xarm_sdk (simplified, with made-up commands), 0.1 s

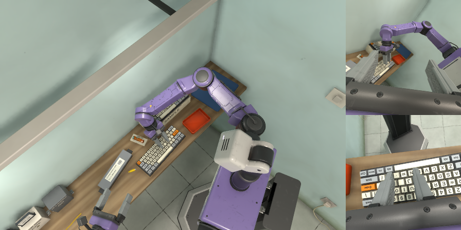R 431 -145 85, -54 16 -83, 28 96 0, 37. L 433 205 385, 7 -99 -14, -90 -13 41, 94. Base. Camera 156 264 1376, 20 -40 -89, -91 -41 -3
right.set_servo_cartesian([430.9, -144.5, 84.5, 179.7, -34.2, 163.9])
right.set_gripper_position(335)
left.set_servo_cartesian([433.0, 205.1, 385.0, 109.0, -64.4, -13.0])
left.set_gripper_position(850)
base.move(0.0, 0.0, 0.0)

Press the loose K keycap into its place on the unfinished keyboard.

right.set_servo_cartesian([437.0, -98.8, 128.2, 180.1, -36.0, 163.7])
right.set_gripper_position(697)
left.set_servo_cartesian([432.0, 206.4, 384.7, 108.9, -64.4, -12.9])
base.move(-0.1, 0.0, 0.0)
